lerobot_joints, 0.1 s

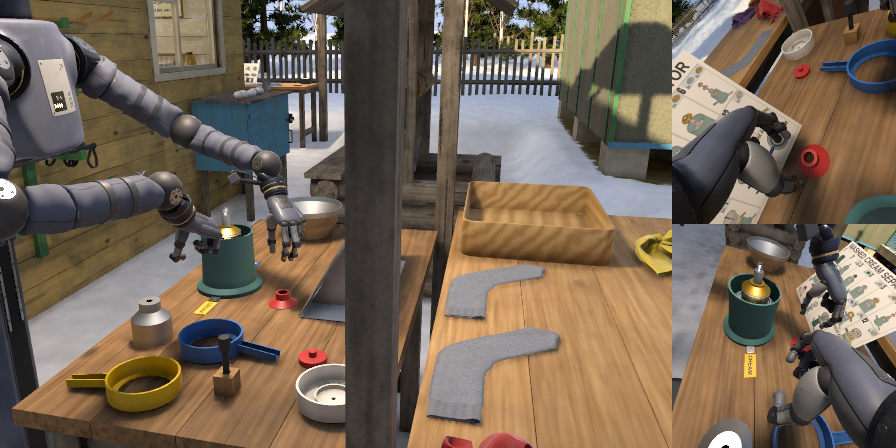R joints 32 50 -62 114 62 -46 11, 397 -92 167, -22 21 -95, 68 73 1, 27, tips 16 18 107, 17 75 108, 7 44 75, -10 40 66, -21 39 59. L joints 50 24 -68 72 70 -47 -18, 577 41 128, -7 -5 -100, -57 82 0, 52, tips 15 -10 124, 24 -76 125, 6 -79 125, -10 -40 65, -21 -39 59. Torso joints 810. Base. Camera 669 -1314 614, 3 96 -29, 100 -3 -1
{"right_j1.pos": 31.7, "right_j2.pos": 50.3, "right_j3.pos": -62.1, "right_j4.pos": 114.4, "right_j5.pos": 61.6, "right_j6.pos": -46.0, "right_j7.pos": 10.6, "right_grip.pos": 28, "right_thumb_x.pos": 16.2, "right_thumb_y.pos": 17.7, "right_thumb_z.pos": 106.9, "right_index_x.pos": 16.8, "right_index_y.pos": 75.4, "right_index_z.pos": 108.1, "right_middle_x.pos": 6.6, "right_middle_y.pos": 44.0, "right_middle_z.pos": 74.8, "right_ring_x.pos": -10.2, "right_ring_y.pos": 40.1, "right_ring_z.pos": 66.1, "right_little_x.pos": -21.3, "right_little_y.pos": 38.8, "right_little_z.pos": 59.5, "left_j1.pos": 49.8, "left_j2.pos": 24.2, "left_j3.pos": -68.2, "left_j4.pos": 72.0, "left_j5.pos": 70.3, "left_j6.pos": -46.8, "left_j7.pos": -17.7, "left_grip.pos": 54, "left_thumb_x.pos": 15.3, "left_thumb_y.pos": -10.5, "left_thumb_z.pos": 124.5, "left_index_x.pos": 23.8, "left_index_y.pos": -76.1, "left_index_z.pos": 125.0, "left_middle_x.pos": 6.0, "left_middle_y.pos": -79.2, "left_middle_z.pos": 124.9, "left_ring_x.pos": -10.2, "left_ring_y.pos": -40.3, "left_ring_z.pos": 65.4, "left_little_x.pos": -21.3, "left_little_y.pos": -39.3, "left_little_z.pos": 59.0, "t1.pos": 810.4, "forward.pos": 0.0, "left.pos": 0.0, "turn_left.pos": 0.0}

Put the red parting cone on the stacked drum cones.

{"right_j1.pos": 29.0, "right_j2.pos": 57.3, "right_j3.pos": -61.9, "right_j4.pos": 113.0, "right_j5.pos": 69.7, "right_j6.pos": -40.4, "right_j7.pos": 0.9, "right_grip.pos": 28, "right_thumb_x.pos": 16.7, "right_thumb_y.pos": 18.1, "right_thumb_z.pos": 107.0, "right_index_x.pos": 16.7, "right_index_y.pos": 75.4, "right_index_z.pos": 108.1, "right_middle_x.pos": 6.1, "right_middle_y.pos": 44.0, "right_middle_z.pos": 74.5, "right_ring_x.pos": -10.2, "right_ring_y.pos": 40.0, "right_ring_z.pos": 65.9, "right_little_x.pos": -21.1, "right_little_y.pos": 38.9, "right_little_z.pos": 59.7, "left_j1.pos": 47.9, "left_j2.pos": 19.3, "left_j3.pos": -69.3, "left_j4.pos": 63.5, "left_j5.pos": 71.3, "left_j6.pos": -42.8, "left_j7.pos": -28.2, "left_grip.pos": 50, "left_thumb_x.pos": 15.3, "left_thumb_y.pos": -13.9, "left_thumb_z.pos": 124.4, "left_index_x.pos": 23.8, "left_index_y.pos": -78.0, "left_index_z.pos": 125.4, "left_middle_x.pos": 6.1, "left_middle_y.pos": -78.1, "left_middle_z.pos": 124.9, "left_ring_x.pos": -10.2, "left_ring_y.pos": -40.9, "left_ring_z.pos": 65.4, "left_little_x.pos": -21.4, "left_little_y.pos": -38.6, "left_little_z.pos": 59.5, "t1.pos": 810.4, "forward.pos": 0.0, "left.pos": 0.0, "turn_left.pos": 0.0}
